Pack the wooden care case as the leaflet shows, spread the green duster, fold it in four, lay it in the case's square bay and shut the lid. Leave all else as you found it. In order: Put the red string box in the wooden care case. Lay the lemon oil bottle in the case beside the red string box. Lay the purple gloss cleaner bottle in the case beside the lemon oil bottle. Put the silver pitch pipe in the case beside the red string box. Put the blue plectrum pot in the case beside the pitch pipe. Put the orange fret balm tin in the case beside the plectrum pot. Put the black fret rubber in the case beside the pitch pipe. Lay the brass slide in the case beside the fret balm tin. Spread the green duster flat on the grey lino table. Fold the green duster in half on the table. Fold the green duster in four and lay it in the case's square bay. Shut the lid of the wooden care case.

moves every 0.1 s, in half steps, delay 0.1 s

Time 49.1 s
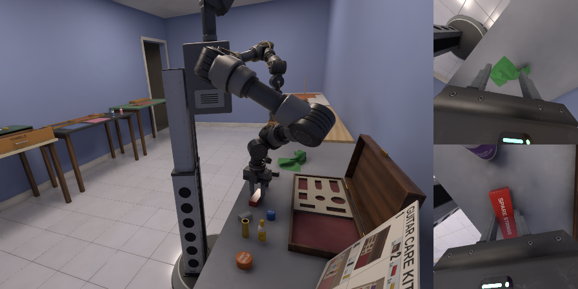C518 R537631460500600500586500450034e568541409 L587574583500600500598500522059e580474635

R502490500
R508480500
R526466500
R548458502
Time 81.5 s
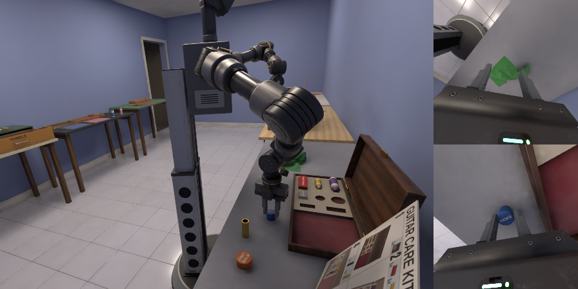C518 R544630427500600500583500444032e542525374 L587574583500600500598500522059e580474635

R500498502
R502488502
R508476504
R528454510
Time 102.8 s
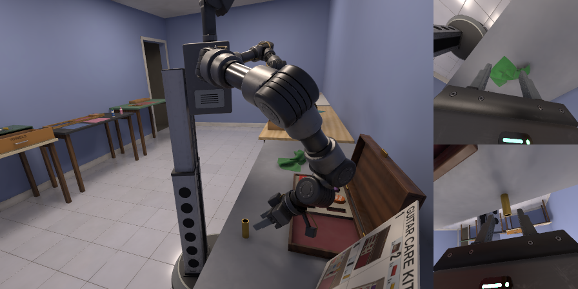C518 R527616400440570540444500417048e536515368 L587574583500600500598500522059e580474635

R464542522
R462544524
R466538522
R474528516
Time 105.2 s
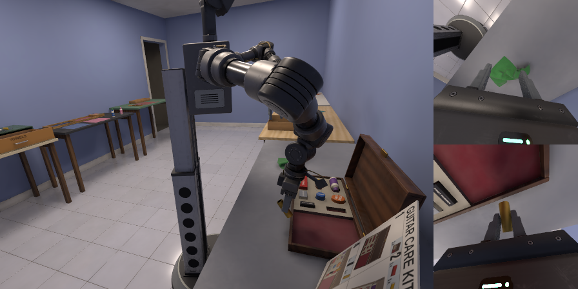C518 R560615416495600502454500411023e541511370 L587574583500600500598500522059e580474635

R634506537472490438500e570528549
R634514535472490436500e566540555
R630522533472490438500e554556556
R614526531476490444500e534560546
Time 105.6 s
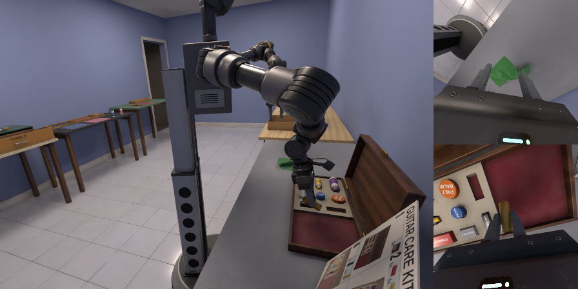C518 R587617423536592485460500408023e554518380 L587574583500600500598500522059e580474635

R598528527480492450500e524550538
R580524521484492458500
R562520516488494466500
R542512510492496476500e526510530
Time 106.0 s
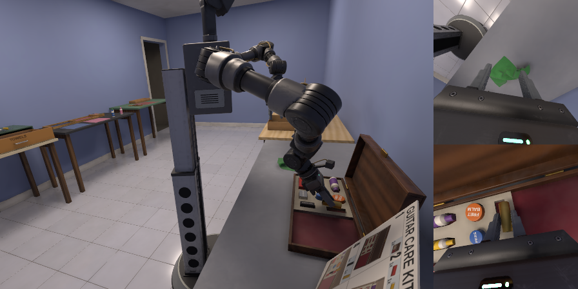C518 R603622428561576477464500407023e560525387 L587574583500600500598500522059e580474635

R522506504
hold
hold
hold
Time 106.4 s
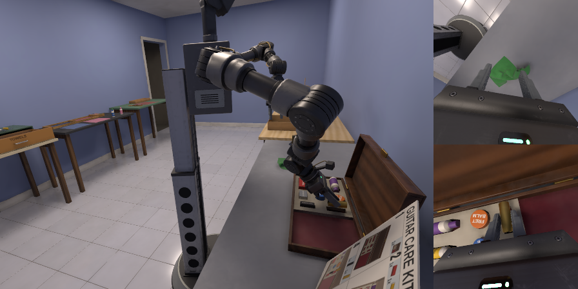C518 R606622428565572476465501406023e561526389 L587574583500600500598500522059e580474635

hold
R500506500498498500500
R500512502e500506502
R500516502500498500500e498512504
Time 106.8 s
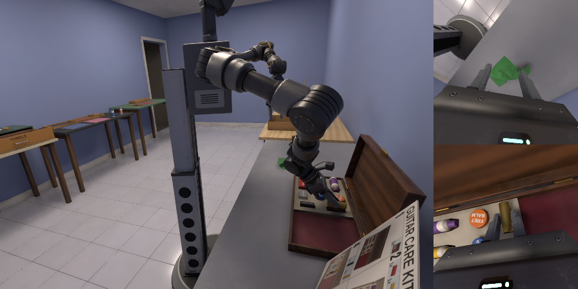C518 R606624428566572476466500406023e562526390 L587574583500600500598500522059e580474635

R498520500e494516502
R500518500e496514504
R500516500e494516502
Re494510500
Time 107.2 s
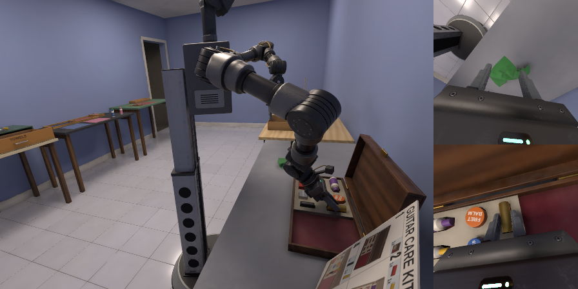C518 R606627428565572477466500406023e561530390 L587574583500600500598500522059e580474635

hold
hold
hold
hold
R500500500500500500510 L504512486500500500483
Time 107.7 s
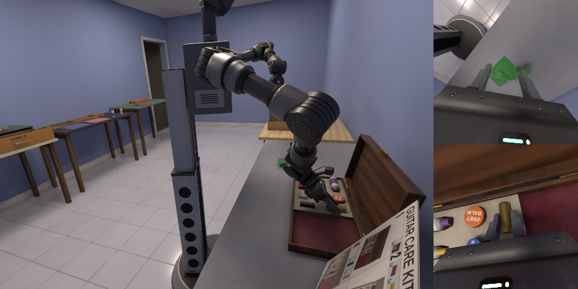C518 R606628428566572477466500406023e560530390 L587574583500600500598500522059e580474635

R500498500500500500507 L510526468
R500490500 L520550440
R500482500 L527568420500502500500
R498472510502504504500 L529576410
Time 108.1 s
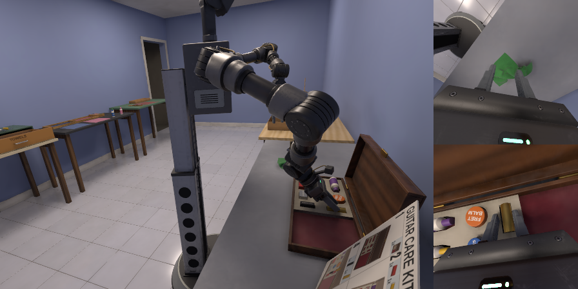C518 R606626428566572477466500406030e560529389 L590583573500600500598500521042e588481624

R498464522502510506500 L529576410e547558406
R498464530502512508500e460550492 L523560428
R498476528502512506500 L514540452500502498500
R498486522502510506500 L508522474
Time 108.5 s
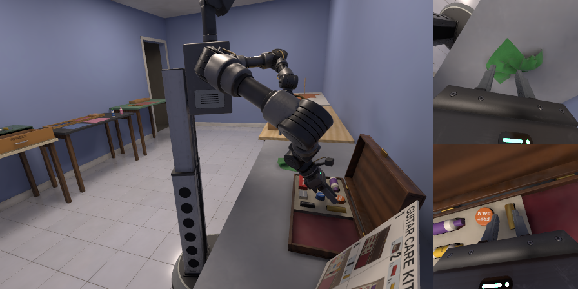C518 R606620433561575474460500408030e553537388 L595595559500600501598500520042e595490609

R500492522502510506500 L506516482
R500492520502510506500 L508516482498500500500
R500492522504510506500 L506516480
R506488532e464592562 L506516480
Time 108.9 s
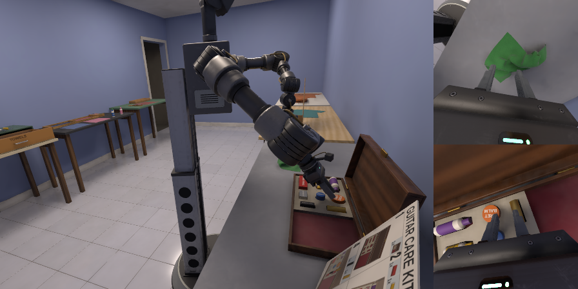C518 R606618437556578472454501411030e547551394 L596598555500600500598500520042e596493605

R506488530502508504500e447612578 L506516482
R500494518502510504500e425618595 L506516482
R498494514502510504500e425604599 L506516482
R496496514502510506500e431588605 L506516482
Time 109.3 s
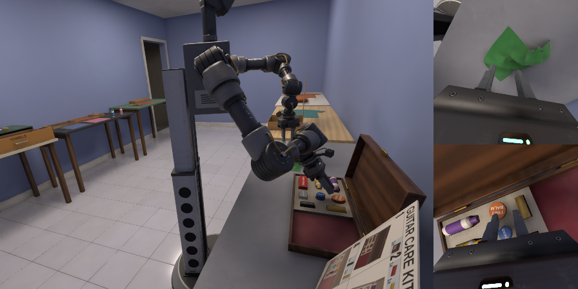C518 R606617442552581471449502414030e535571410 L597602552500600500598500520042e597496601

R492498508500510506500e445558578 L504512484
Re464524524 L502506492
R496498500e482500480
R500498500e488490464
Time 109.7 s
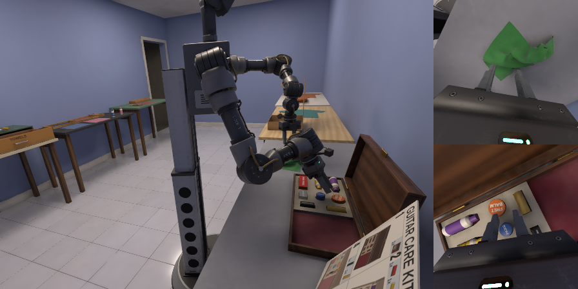C518 R605617442548582469445500416030e527578419 L598603550500600500598500520042e598497599

Re488488464
Re490488466
Re490486468
Re492486470
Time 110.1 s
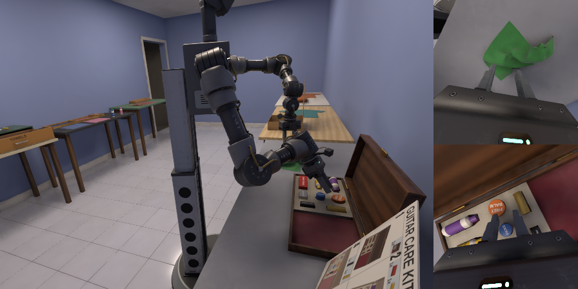C518 R605617443548582469446500416030e525577413 L598603550500600500598500520042e598497599

Re492488472
Re494488474
Re496488476
R500498504500502500512e500490484 L500502498
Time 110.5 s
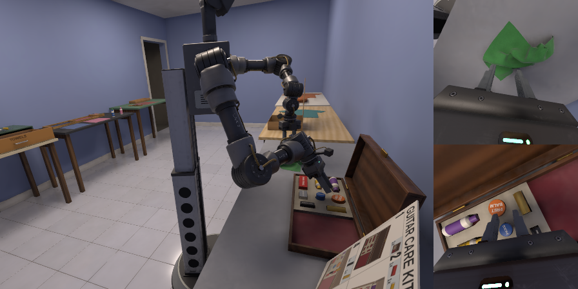C518 R605617443548582469446500416030e523575408 L598603550500600500598500520042e598497599

R498496540508520508500e506524554 L510524472500502500500
R495494590518542520500e521552634 L522554440
R491494628528556530500e537554680 L523562430
R491494638530560530500e547530674 L520548446500502500500
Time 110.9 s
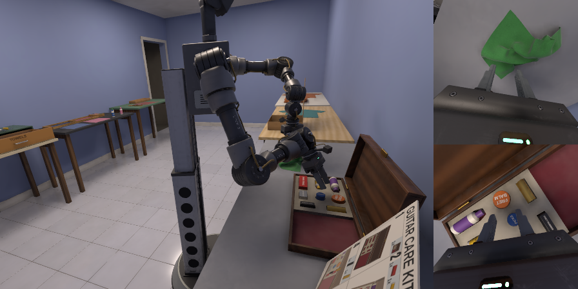C518 R604616456531590469428501430042e527582428 L601611541500600500598500519042e598504589

R489494638534562526500e543510654 L510524472
R487494640536564522500 L502510488
R485494632536560518500
R489494628536556514500
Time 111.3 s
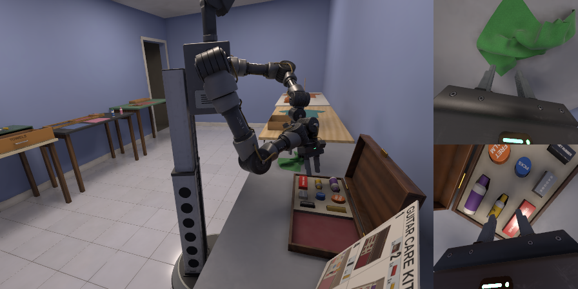C518 R602615483506599484406501466042e534582455 L602614537500600500598500518042e598507585

R493496600530544510500
R495498570522532506500
R496498536512518502500
hold
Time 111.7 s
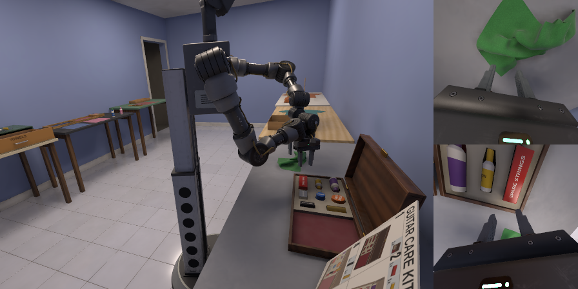C518 R601614498500600500401500489042e534581467 L602614537500600500598500518042e598507585

hold
hold
hold
hold
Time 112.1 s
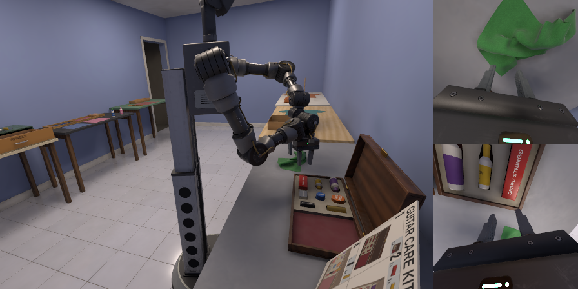C518 R601614499500600500401500490042e534581467 L602614537500600500598500518042e598507585

R500500500
hold
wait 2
Re506500488
Re510498482
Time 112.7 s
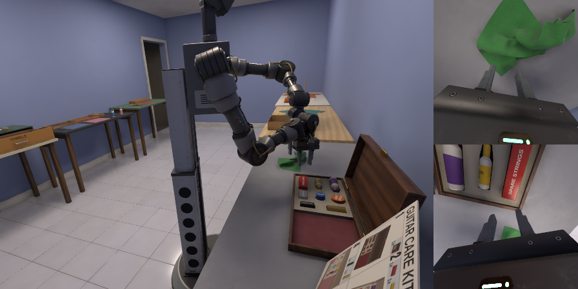C518 R601614499500600500401500490042e534581467 L602614537500600500598500518042e598507585

Re514498480
L500500500
hold
hold
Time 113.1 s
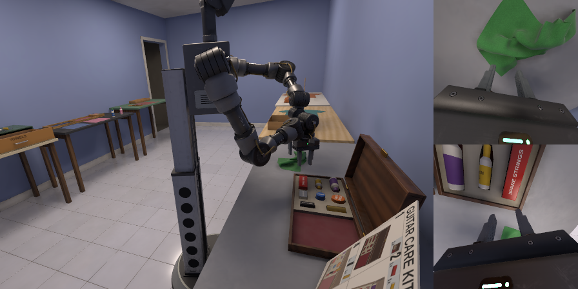C518 R601614499500600500401500490042e536581464 L602614537500600500598500518042e598507585

B500500501
B500500510
B500500527
R500500502 L500500502 B500500546
R500500506 L500500506 B500500559
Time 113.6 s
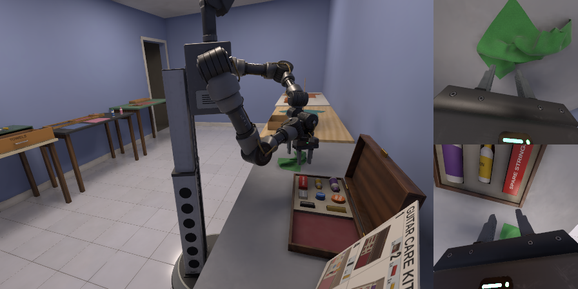C518 R602614506500600500401500483042e539581468 L601614544500600500597500525042e594507592

B500500562
L498500504500498500500 B500500558
B500500546
B500500528
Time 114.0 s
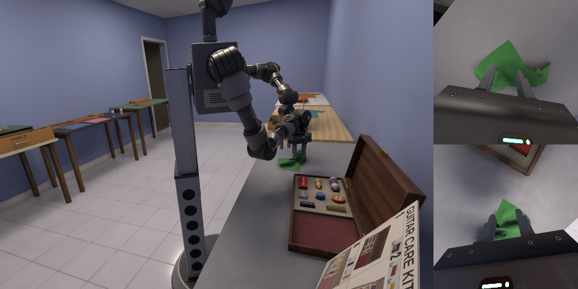C518 R603614527500600500406500467042e547581478 L594614565500600500591500541042e580507610

L500498494
R500500494 L502500494500502500500
R500500496 L502500496
hold
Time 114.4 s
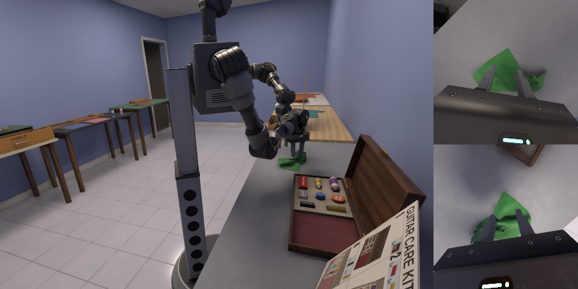C518 R602614528500600500406500465042e547581479 L594614566500600500591500542042e578507611

hold
R498512502 L500512500500498500500
R498526500 L500526500500496500500
R498548500 L498548498500494500500
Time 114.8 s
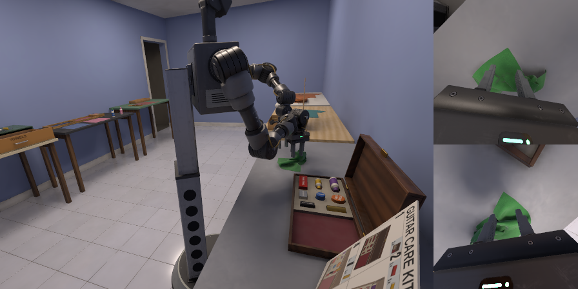C518 R602617528500600500406500465042e546581479 L594617566500600500590500543042e578509611

R496560500 L500560500500492500500
R496566500 L498568500500492500500
R496560500 L500560500
R500548500 L500550500e488550494
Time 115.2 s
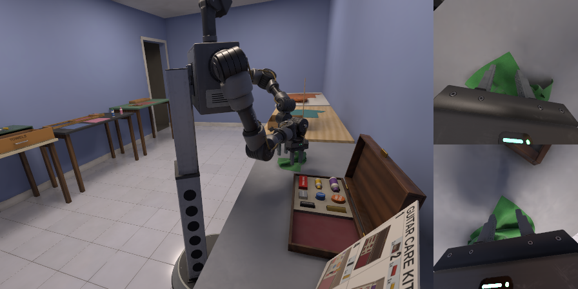C518 R602628528500600500406500466042e543582479 L594629565499600500588501547042e577519608

R498538500 L500538500e488542498
R500524500 L500524500
R498516500 L500514500
L500506500
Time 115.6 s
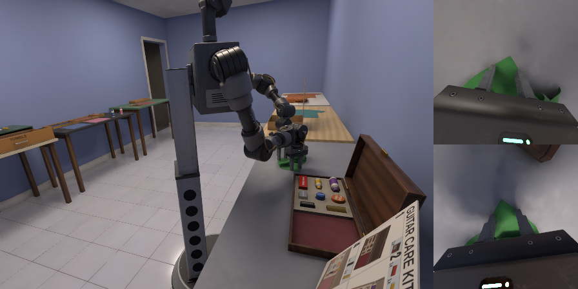C518 R602634528500600500406500465042e542583480 L594634565500600500588500547042e575524608

R500504500500498500490 L500504500500500500490
L500504502
R502504498500500500490 L498504502500500500490
R502504496500500500490 L498504504500500500490
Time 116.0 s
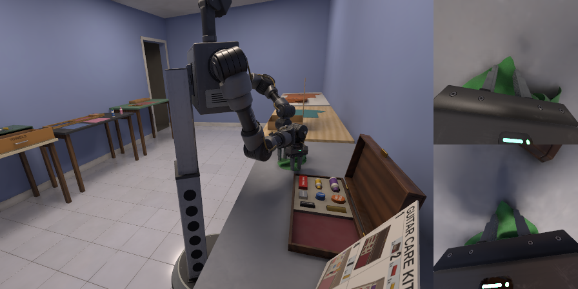C518 R602634528500600500406500465032e542583480 L594634565500600500588500547033e575524608

R502504494500500500490 L496504504500500500490
R500504496498500500490 L498504504500500500490
R502504496498500500490 L498504504500500500490
R502504496500500500493 L498504506500500500490
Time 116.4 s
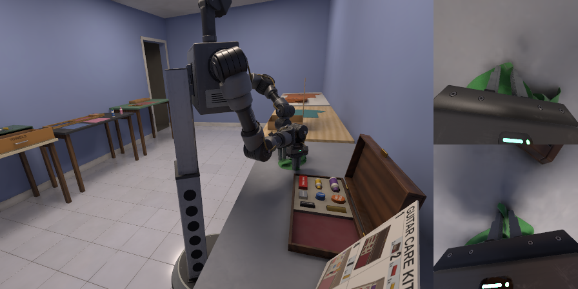C518 R602634528500600500406500465012e542583479 L593634566501600500588500547013e575524609

R502504494500500500494 L496504506500500502493
L496504506502498502494
R502504494498500502495 L498504504502498500495
L498504502500500500500
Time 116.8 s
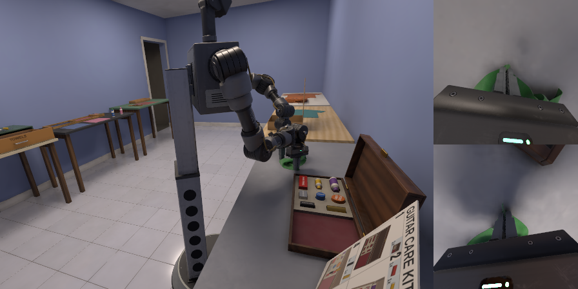C518 R602634527500600500407500465002e542583479 L593634567500600500588500547004e575524609

hold
hold
hold
hold
R504494500500502500500 L502494504
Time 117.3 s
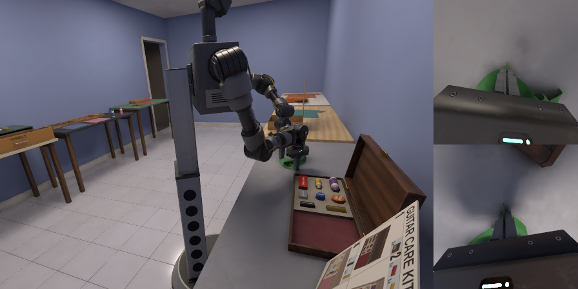C518 R602634527500600500407500465002e542583479 L593634567500600499588500547002e575524610

R508482502502504498500 L506482506500498500500
R514462504502506498500 L512462508500496498500
R518446506502508498500 L516446510500494498500
R524432508502510498500 L522432510500492496500
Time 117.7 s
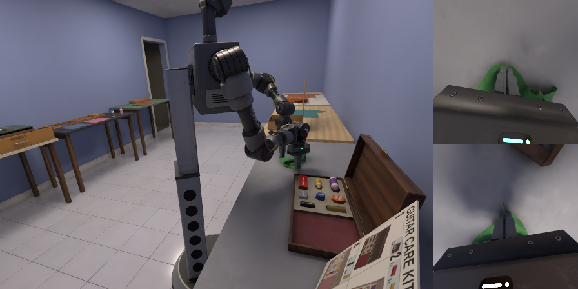C518 R605628528501600501405501468002e544582479 L595628568501600499587499549002e575520612

R528428510504512498500 L526428514498492496500e506444524
R538420514506516498500 L534420518498490494500
R546416516506520496500 L542414522498486494500
R552412520506522494500 L548412524498484494500
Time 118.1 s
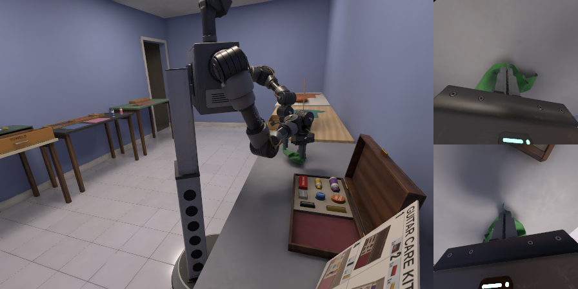C518 R612613530503600504403504478002e551578482 L601613571505600499583496555002e576509618

R558408520506524494500 L552408528498482492500
R560406522506526494500 L554408528498482492500
R560406520506526494500 L554408528498482490500e496434522
R560408522506526492500 L556408530498482490500
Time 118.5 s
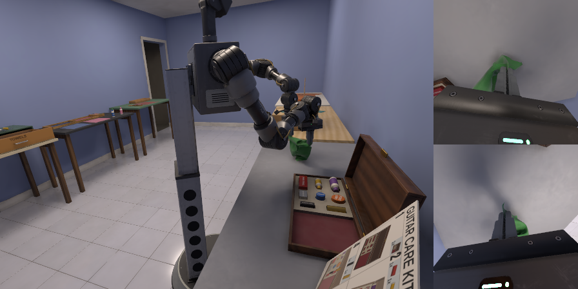C518 R623595534508599507401508495002e563571487 L612595576511599498576493565002e575497623

R562410522506526492500 L556410530500480490500
R568420523506530492500 L560420532500478490500
R574432525506532490500 L566434533500476490500
R582448529506536488500 L574448537500476488500
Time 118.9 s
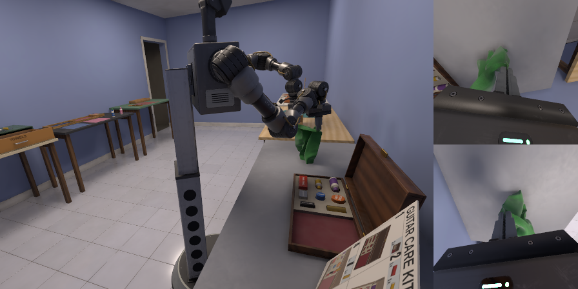C518 R636579538515599509402514514002e574560492 L623579583518598499565489575002e574487625

R588458531506538486500 L580460539500474486500
R590464529506538486500 L582464541502472486500e506484482
R582468527506536486500 L574470539502474486500e508488480
R564476522504528488500 L558476530502480488500e506492484
